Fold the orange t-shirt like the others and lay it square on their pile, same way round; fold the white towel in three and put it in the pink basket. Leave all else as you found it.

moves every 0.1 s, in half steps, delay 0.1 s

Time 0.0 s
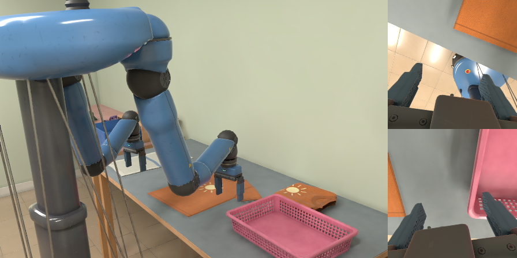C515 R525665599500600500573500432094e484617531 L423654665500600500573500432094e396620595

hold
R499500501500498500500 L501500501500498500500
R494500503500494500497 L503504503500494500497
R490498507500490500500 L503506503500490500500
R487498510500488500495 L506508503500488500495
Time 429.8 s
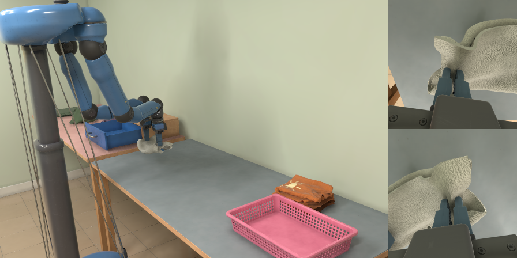C515 R441661776500600500532500405010e408597703 L419661805499600500532500405008e350604766

R518486462 L517486464
R520486459 L520484459
R522484455 L522484455
R524484453 L524484453
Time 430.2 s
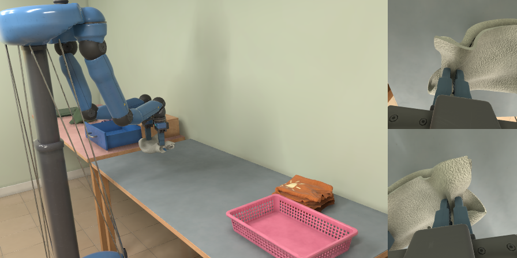C515 R446658767500600500532500405010e408599696 L423658797499600500532500405008e351604764

R525486452 L525484452
R523490451 L525486452
R524490453 L524490453
R525492452 L524492453498498499500
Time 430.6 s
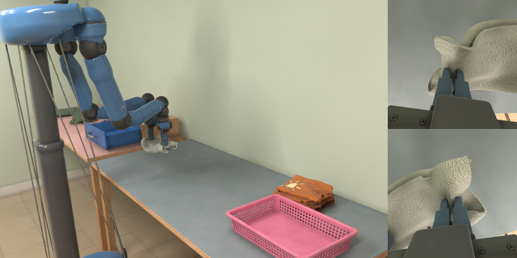C515 R451655756500600500532500405010e407602690 L429655786499600500532500405008e353604763

R525494452 L525494452
R526494453 L525494452
R526494450 L526494453
R526496450 L527494451
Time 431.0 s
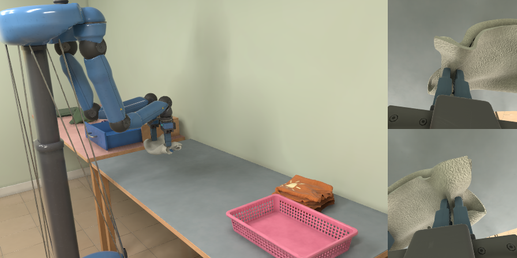C515 R457654746500600500532500405010e406603684 L434654776500600500533500406008e356603761

R526496450 L526494450
R526496450 L526496450
R527496451 L527496451
R527496451 L527496451
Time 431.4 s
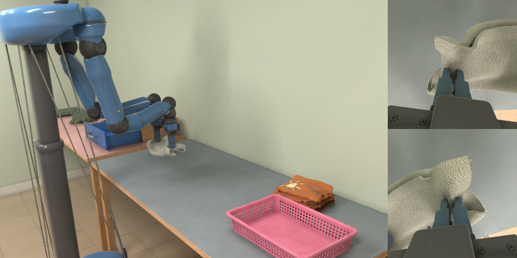C515 R463653735500600500532500405010e405604680 L440653765500600500533500406008e361602759

R526496450 L527494451
R526496450 L526496450
R527498448 L527496448
R528498449 L527496448
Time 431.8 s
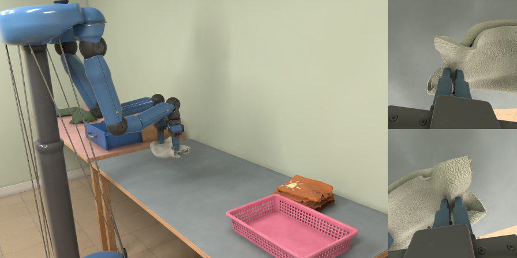C515 R468652724500600500532500405010e405605676 L446652754500600500533500406008e367600756

R528498449 L528496449
R526498453 L526498453
R524498456 L524498456
R520498463 L521498461
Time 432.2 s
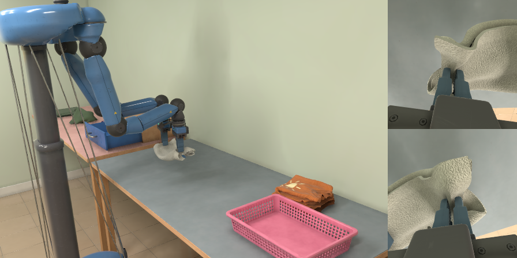C515 R474652714500600500532500405010e405605675 L452652744500600500533500406008e372598753

R517498468 L518498466
R515498472 L517498473
R513498475 L512498477
R510500480 L509498482
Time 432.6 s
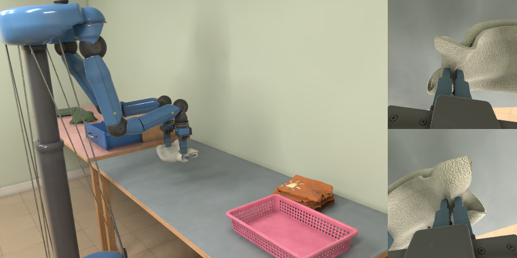C515 R478652707500600500532500405010e406605673 L456651737500600499533500406008e377595750

R508500486 L507500488
L504500493
hold
R500498500500500500500
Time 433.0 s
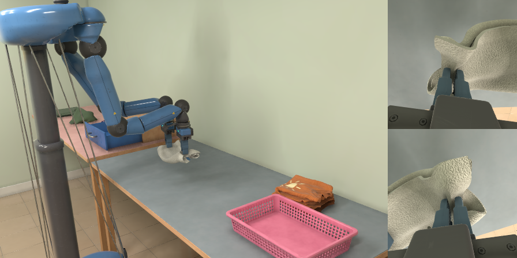C515 R479652705500600500532500405010e407605673 L457652735500600499533499406008e378594749

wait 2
R498500499
B500498500
B500495500
B500490500
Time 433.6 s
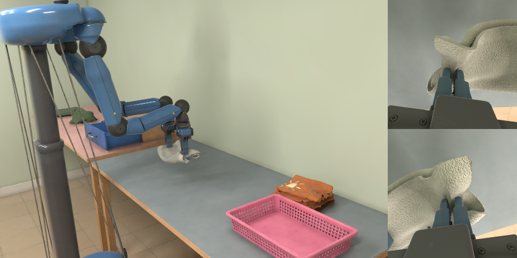C515 R479652705500600500532500405010e407605673 L457652735500600499533499406008e378594749

B500486500
B500482500
B500478500
B500474500
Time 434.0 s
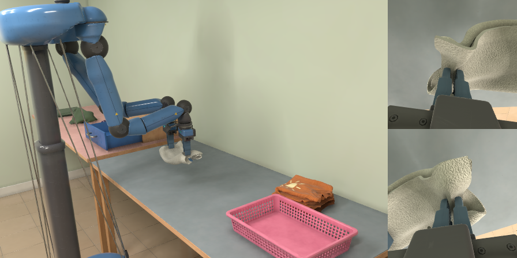C515 R483652698500600500532500405010e411605666 L461652728500600499533499406008e383594742

B500470500
B500467500
B500463500
B500460500
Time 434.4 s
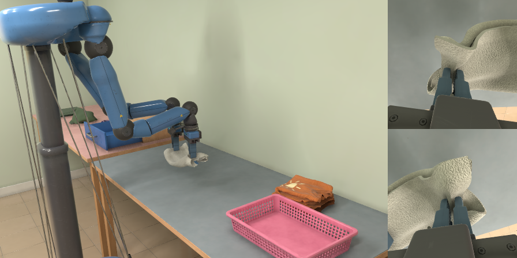C515 R491652686500600500532500405010e419605654 L469652716500600499533499406008e391594730

B500457500
B500455500
B500452500
B500450500
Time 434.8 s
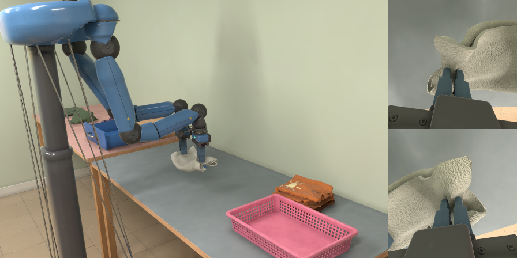C515 R502652669500600500532500405010e430605637 L480652699500600499533499406008e401594713

B500448500
B500446500
B500444500
B500443500
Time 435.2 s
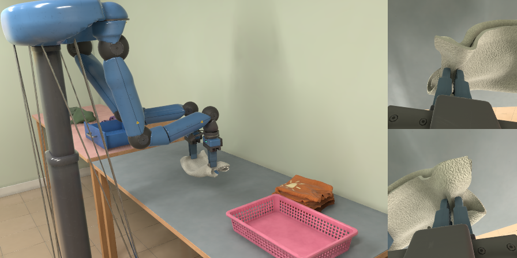C515 R515652649500600500532500405010e442605617 L493652679500600499533499406008e414594693

B500442500
B500441500
B500441500
B500441500
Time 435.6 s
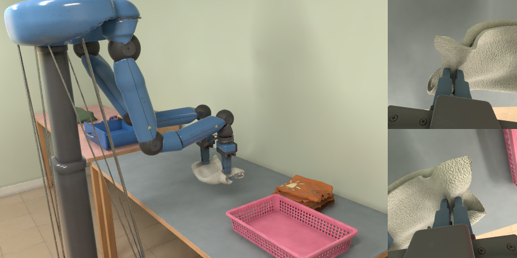C515 R527652630500600500532500405010e453605600 L505652660500600499533499406008e424594677

B500441500
B500441500
B500442500
B500443500
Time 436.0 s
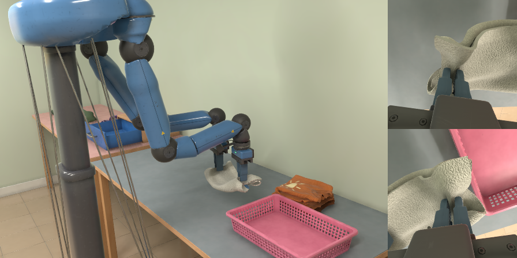C515 R541652608500600500532500405010e467605578 L519652638500600499533499406008e438594655

B500445500
B500447500
B500449500
B500451500
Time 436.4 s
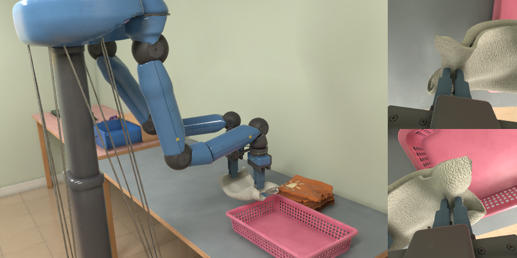C515 R554652587500600500532500405010e480605558 L532652617500600499533500406008e452594634

B500453500
B500455500
B500458500
B500462500
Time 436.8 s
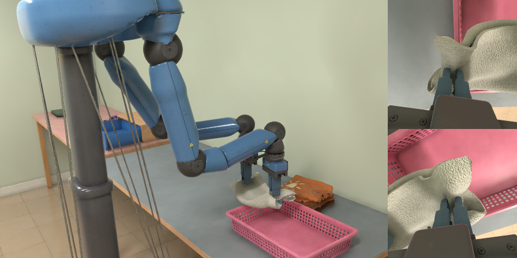C515 R565652570500600500532500405010e491605540 L543652600500600499533500406008e463594616

B500466500
B500469500
B500472500
B500476500
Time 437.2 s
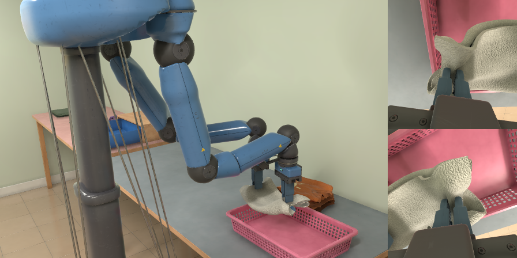C515 R574652557500600500532500405010e501605525 L552652587500600499533500406008e473594601

B500480500
B500484500
B500488500
B500492500
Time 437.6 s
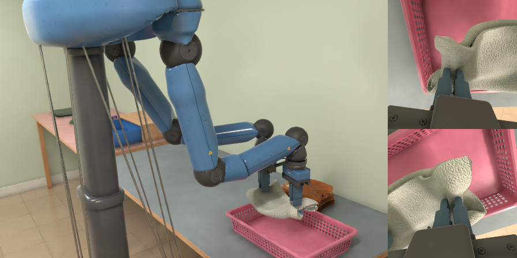C515 R578652550500600500532500405010e505605518 L556652580500600500533500406008e477594594

B500496500
hold
hold
R500502500 L500502500
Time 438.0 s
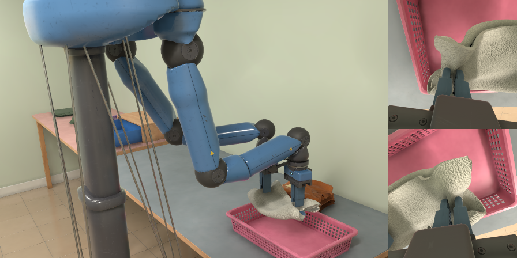C515 R578652550500600500532500405010e506605517 L556652580500600499533499406008e477594594

R502506497 L502506497
R503510495 L503510495
R506512494 L504514493
R506516494 L504518493
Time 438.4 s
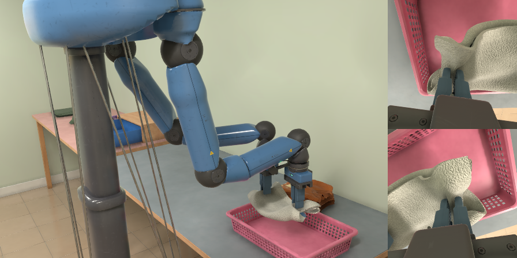C515 R579654549500600500532500405010e506605517 L557654579500600499533500406008e478593593

R506520494 L506520494
R506522494 L506522494
R506524494 L504526493
R506526494 L504528493
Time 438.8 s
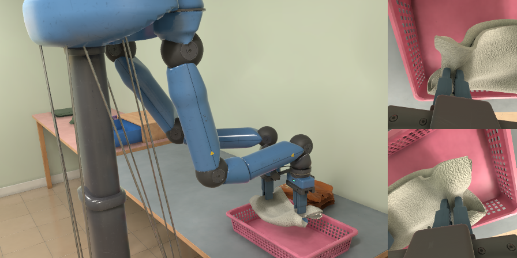C515 R580659548500600500532500405010e506605517 L558659577500600499533500406008e480592592

R504528493 L504528493501500498500
R503528495 L502528497
R501528498 L501528498
R498528499 L500528500
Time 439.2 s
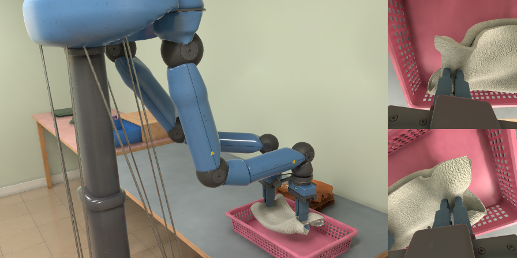C515 R581666547500600500532500405010e507605517 L559666576500600500533500405008e482591592

R500528500 L500528500
R500530500 L500528500500500500500
R500528500 L501528498
R500528500 L500528500
